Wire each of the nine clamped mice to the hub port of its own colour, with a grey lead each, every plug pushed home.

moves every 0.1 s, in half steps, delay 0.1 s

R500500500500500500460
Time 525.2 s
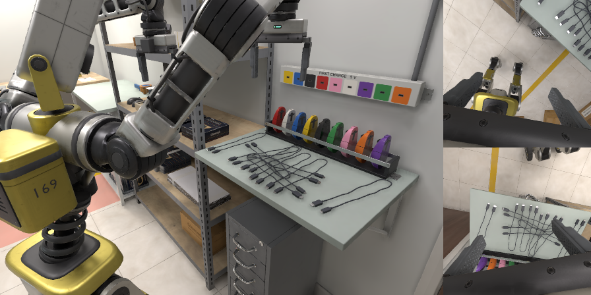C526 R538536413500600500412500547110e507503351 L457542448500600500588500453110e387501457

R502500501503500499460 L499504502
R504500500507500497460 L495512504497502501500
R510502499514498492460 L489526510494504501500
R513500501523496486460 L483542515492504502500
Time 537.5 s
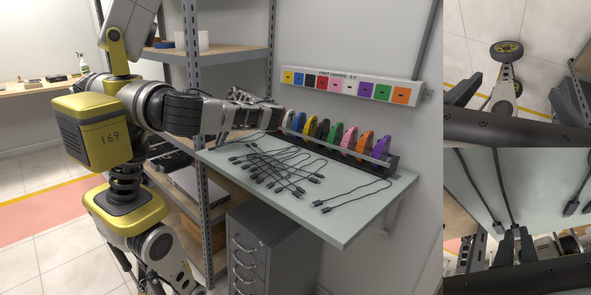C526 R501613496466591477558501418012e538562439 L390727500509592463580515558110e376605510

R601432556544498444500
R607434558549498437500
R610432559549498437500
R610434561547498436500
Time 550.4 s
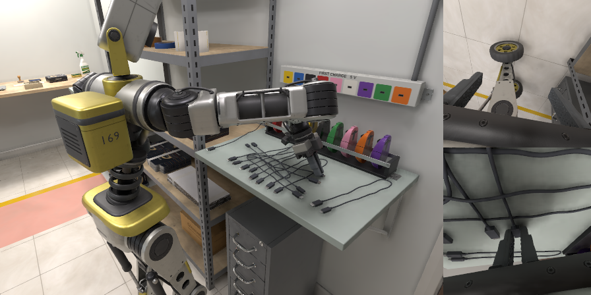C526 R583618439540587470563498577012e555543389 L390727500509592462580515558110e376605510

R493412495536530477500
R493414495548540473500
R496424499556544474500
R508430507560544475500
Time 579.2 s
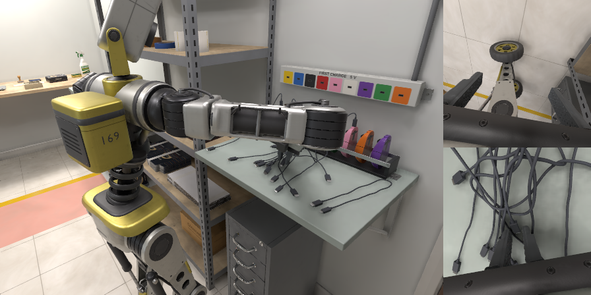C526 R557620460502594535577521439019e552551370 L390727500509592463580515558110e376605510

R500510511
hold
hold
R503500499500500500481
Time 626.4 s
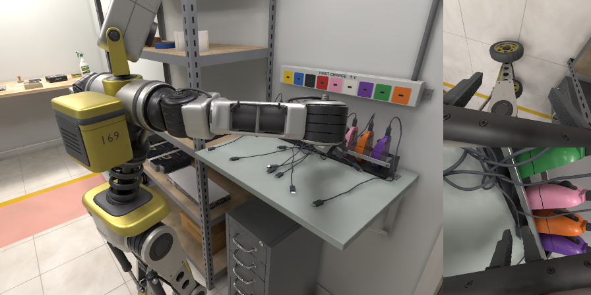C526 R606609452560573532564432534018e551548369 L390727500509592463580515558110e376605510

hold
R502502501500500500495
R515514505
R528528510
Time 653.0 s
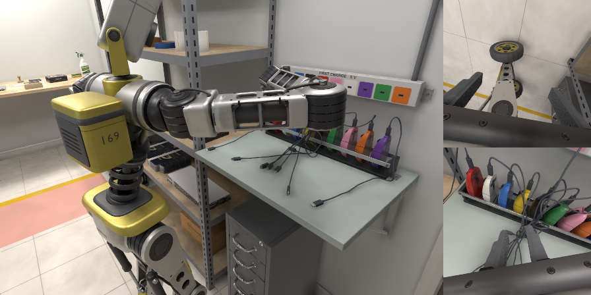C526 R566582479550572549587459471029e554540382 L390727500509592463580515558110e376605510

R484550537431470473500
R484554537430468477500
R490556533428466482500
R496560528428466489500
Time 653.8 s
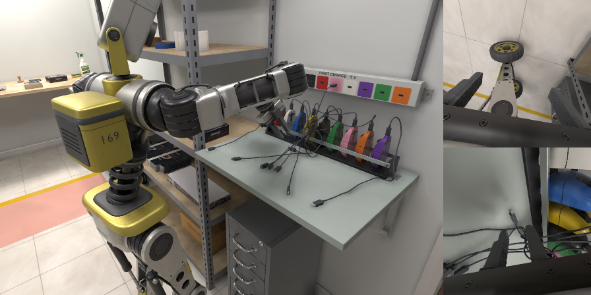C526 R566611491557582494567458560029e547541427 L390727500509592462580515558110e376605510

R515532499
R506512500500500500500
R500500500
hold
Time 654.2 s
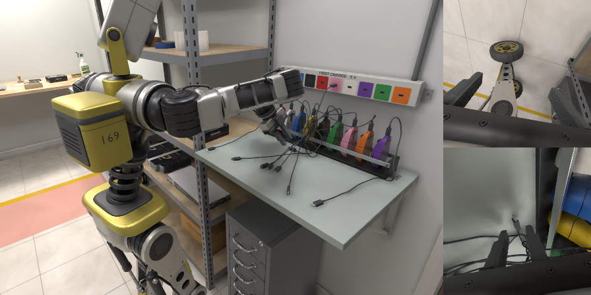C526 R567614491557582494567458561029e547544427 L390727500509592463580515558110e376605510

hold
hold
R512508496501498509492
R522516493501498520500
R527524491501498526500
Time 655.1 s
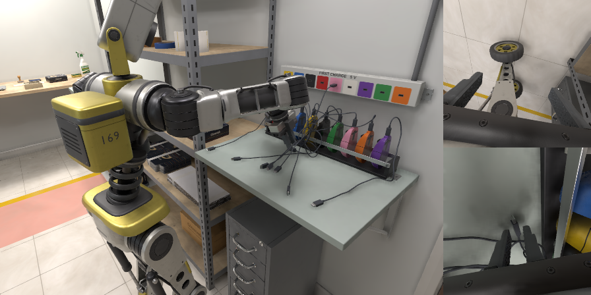C526 R573622489540592496572471563021e549548423 L390727500509592463580515558110e376605510

hold
R500500500
R500500500500500500479
hold
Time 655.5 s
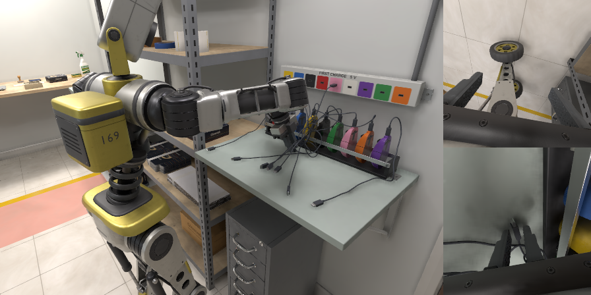C526 R574622489540592496572471563017e549549423 L390727500509592463580515558110e376605510

hold
hold
hold
hold
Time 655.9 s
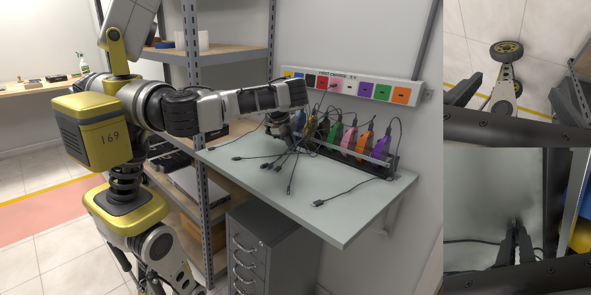C526 R574622489540592496572471563008e549549423 L390727500509592463580515558110e376605510

R480482508503500499500
R460466517506498496500e497472501
R443462528516490485500
R430470534529484474500
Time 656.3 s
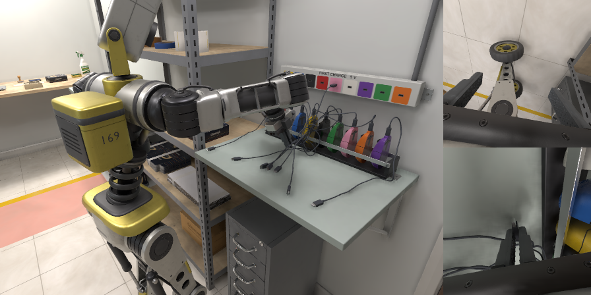C526 R564616494547588507566459563008e549544423 L390727500509592462580515558110e376605510

R424482534535480468500
R422494538538480467500
R422508538537480469500
R425516537534482470500
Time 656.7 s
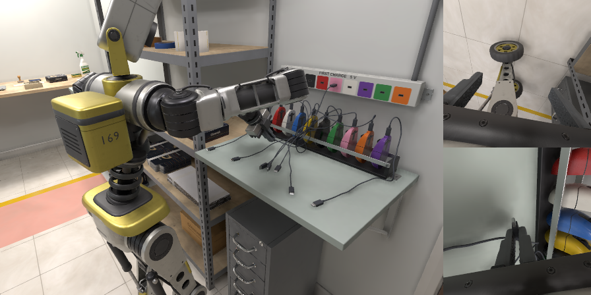C526 R549615500562571534546432557008e548545425 L390727500509592462580515558110e376605510

R441524528525488479500
R459530519513492488500
R479520511506496496500
hold
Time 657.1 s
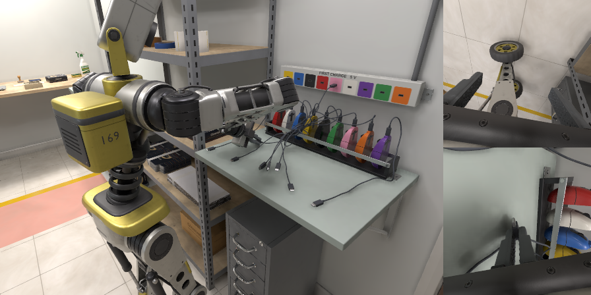C526 R540620505566559546535421551008e544551432 L390727500509592463580515558110e376605510

hold
hold
hold
hold
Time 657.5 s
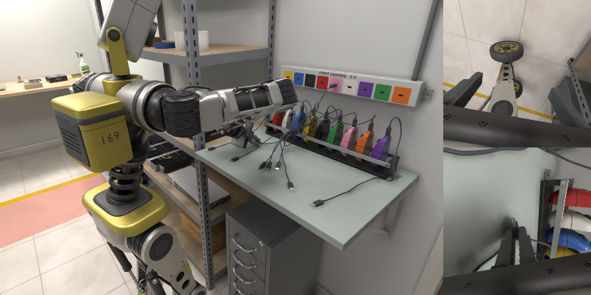C526 R539620505566559546535421551008e544551432 L390727500509592463580515558110e376605510

hold
hold
hold
hold
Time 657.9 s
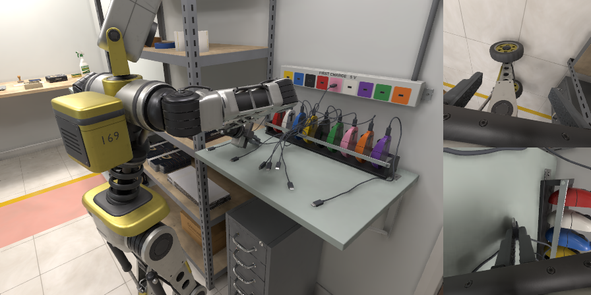C526 R540620505566559546535421551008e544551432 L390727500509592463580515558110e376605510

hold
hold
hold
hold
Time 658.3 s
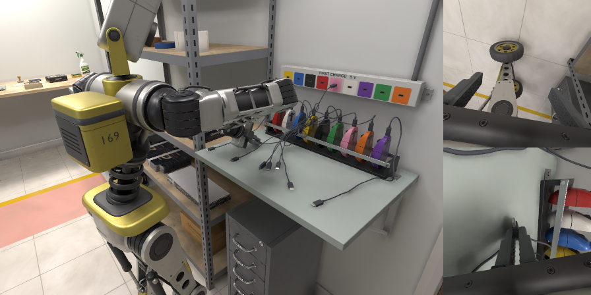C526 R540620505566559546535421551008e544551432 L390727500509592463580515558110e376605510

hold
hold
hold
hold
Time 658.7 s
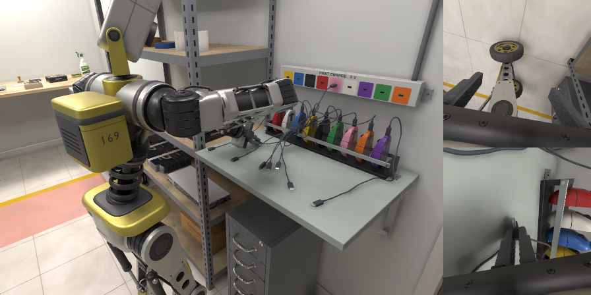C526 R540620505566559546535421551008e544551432 L390727500509592463580515558110e376605510

R500500500500500500510
R500500500500500500508
hold
hold
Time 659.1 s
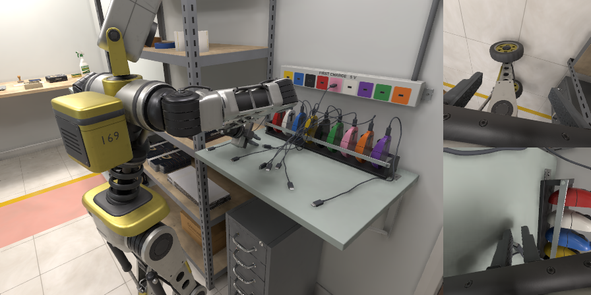C526 R540620505566559546535421551016e544551432 L390727500509592463580515558110e376605510

R497496497500500500504
R488484491
R483476488498498506510
R484478490492492521500
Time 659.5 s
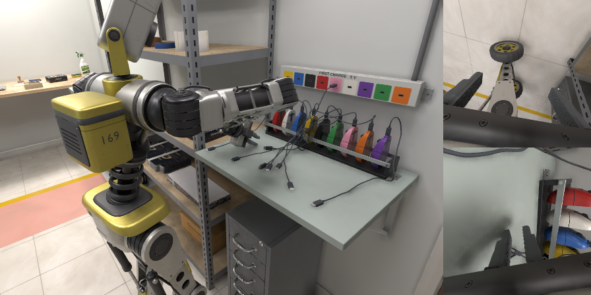C526 R537617503563562546537423553030e545549431 L390727500509592462580515558110e376605510

R492482493488484538500
R498482493484478556500
R502484494480472567500
R508488501482472568500
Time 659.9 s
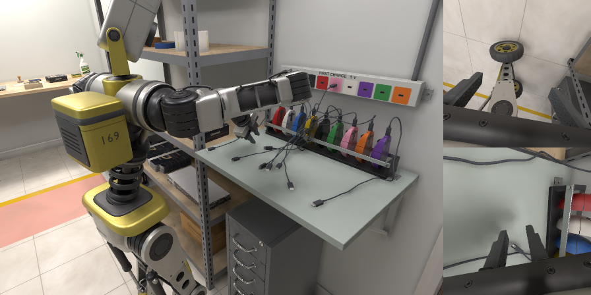C526 R537614501529585544552447567030e551543416 L390727500509592463580515558110e376605510

R517494506483474564500e514536462
R519502505481474563500e507564488
R519510501481474565500e496562518
R516506504484476556500
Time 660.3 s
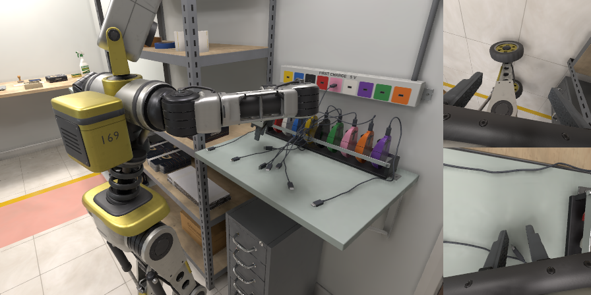C526 R541613502478592532555484582030e552552413 L390727500509592463580515558110e376605510

R513504505489480543500
R509504503495488526500
hold
hold
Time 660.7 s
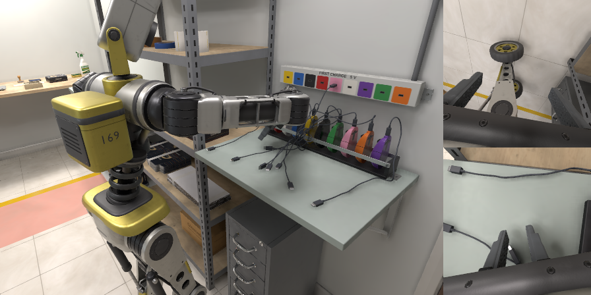C526 R543614503456586525549500587030e550557420 L390727500509592463580515558110e376605510

hold
R515508482505502508497
R528516465510504519497
R534518459511504521500
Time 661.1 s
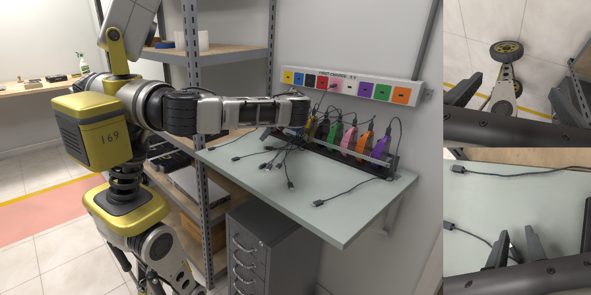C526 R546616500451582528550500587027e551560416 L390727500509592463580515558110e376605510

R530516464511504517500
R516510478505502508500
R505504491501500503500
hold
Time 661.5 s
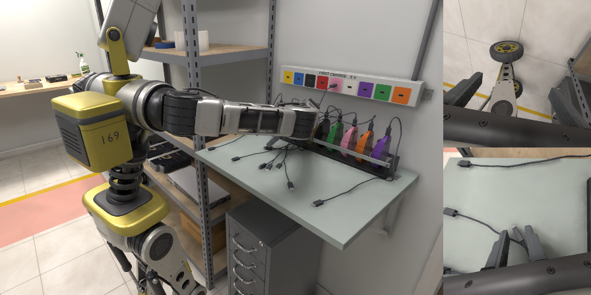C526 R550618494445576533551500586027e552563411 L390727500509592463580515558110e376605510

hold
R499510502
R499518502
R497522501
R497518501
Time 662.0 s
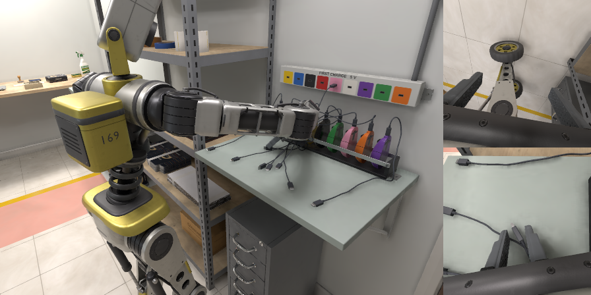C526 R550620495445577533551500586027e551565412 L390727500509592463580515558110e376605510

R497512501
hold
hold
R500502500497500501473
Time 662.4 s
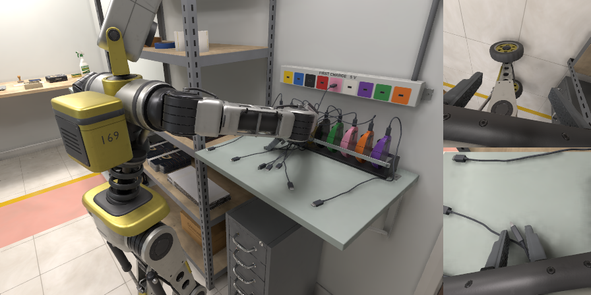C526 R549622495445577533551500586027e551565412 L390727500509592463580515558110e376605510

hold
R499502502500500500500
R500500500
hold
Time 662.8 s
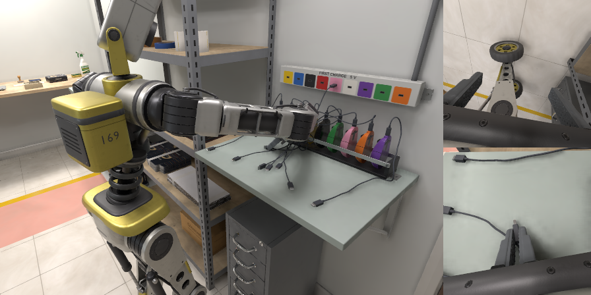C526 R549622495444577532551501586008e551565413 L390727500509592463580515558110e376605510

hold
R493476495
R488446487497504501500
R489414479491516507500
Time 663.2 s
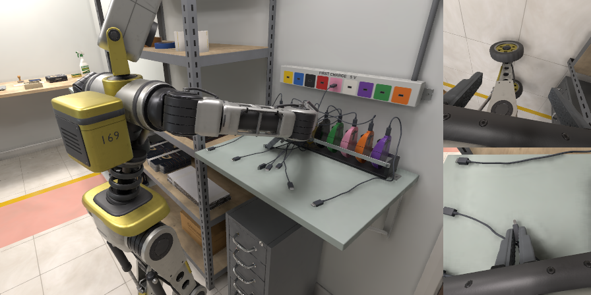C526 R548617494445577533552501585008e552563409 L390727500509592462580515558110e376605510

R491396471481530517500
R497392467471544526500e513444454
R503396467467556533500e509448452
R507400469469560540500
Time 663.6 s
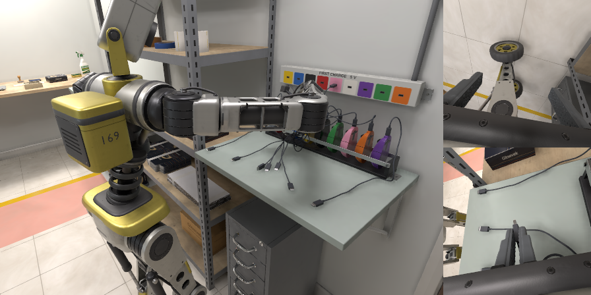C526 R548594487443574536574527562008e555552399 L390727500509592462580515558110e376605510

R510402467474560544500
R516404468479560546500
R526408469483562547500
R548420473489562549500
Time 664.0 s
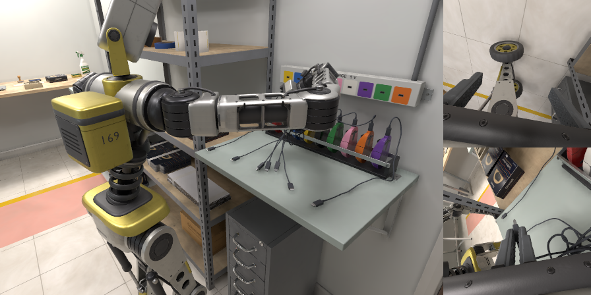C526 R553571479441559555576564513008e555547386 L390727500509592463580515558110e376605510

R570434477494560551500
R588454485502560552500
R597472491508562550500
R603482493513562547500
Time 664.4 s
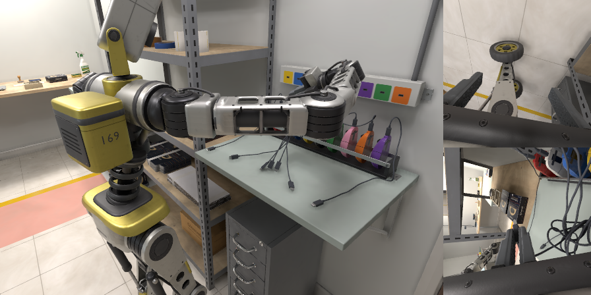C526 R569562476451539578550586488008e553549376 L390727500509592463580515558110e376605510

R605484493518562545500
R604486495523560542500
R604488500528560540500
R611492511528554534500e502512505
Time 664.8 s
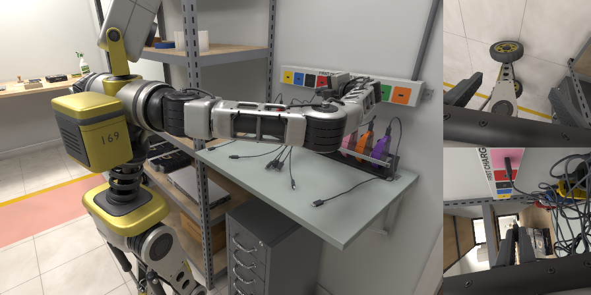C526 R592559476483512598512599490008e552553370 L390727500509592463580515558110e376605510

R611498521523544523500e507516532
R585502531515526512500e514520554
R554508532e512512560
R525504520
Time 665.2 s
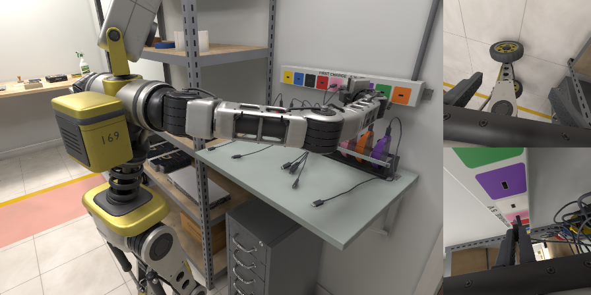C526 R611560481503500600500600500008e554556380 L390727500509592462580515558110e376605510

R506500506
hold
hold
R499500502
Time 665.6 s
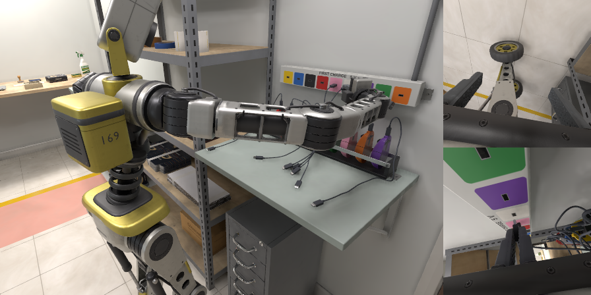C526 R612560482503500600500600500008e554556381 L390727500509592462580515558110e376605510

hold
hold
hold
hold
R508500503499502502500
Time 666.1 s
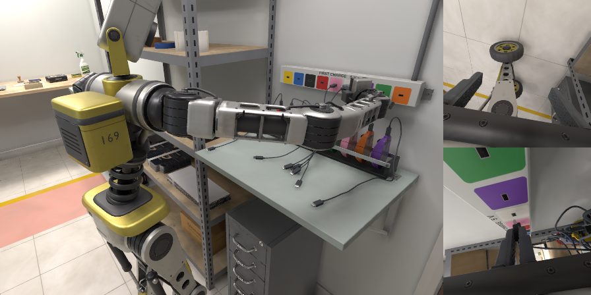C526 R612560482503500600500600500008e554556381 L390727500509592463580515558110e376605510

R512500507
R512500509
R508500507
R509500505
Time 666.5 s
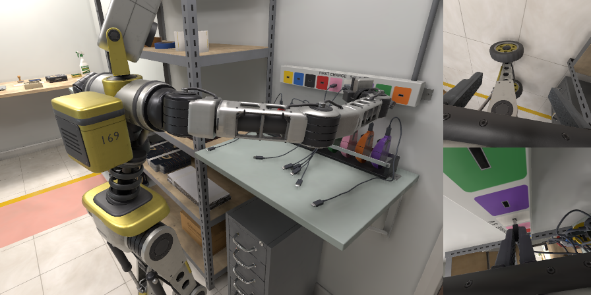C526 R614560483504500600499600500008e555556385 L390727500509592463580515558110e376605510

R509498505
hold
hold
hold
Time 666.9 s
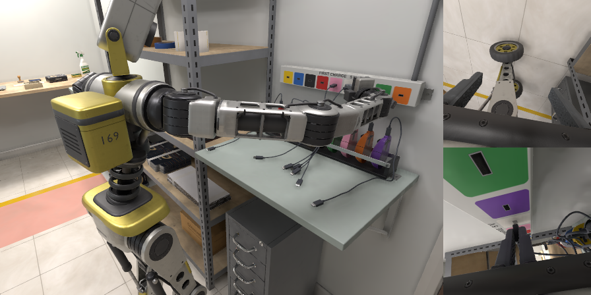C526 R615560483503501600499600499008e555556386 L390727500509592463580515558110e376605510

R506500506
R510500508
R513500511
R515500512500504500500
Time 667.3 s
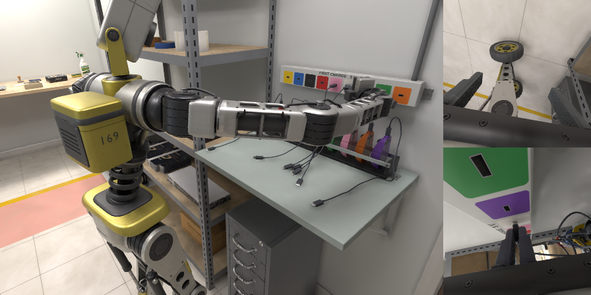C526 R615560484503501600499600499008e555556388 L390727500509592463580515558110e376605510

R513500511500506500500
hold
hold
hold
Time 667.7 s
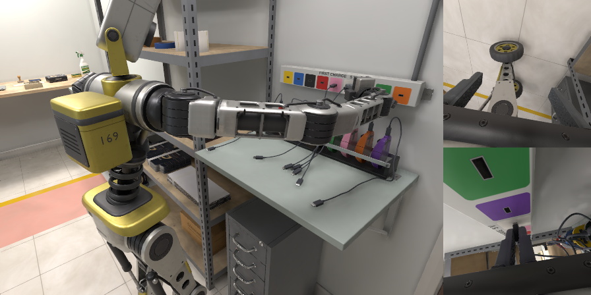C526 R616560484504501600499600499008e555556388 L390727500509592463580515558110e376605510

hold
hold
R510500508
R511500510
R513500511
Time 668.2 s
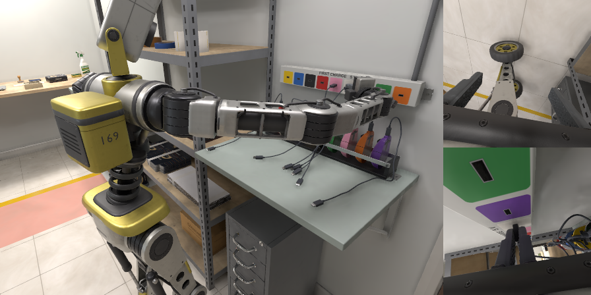C526 R616560484504501600499600499008e555556389 L390727500509592463580515558110e376605510

R515500512502506501500
R517500512
hold
R518500515500506500500
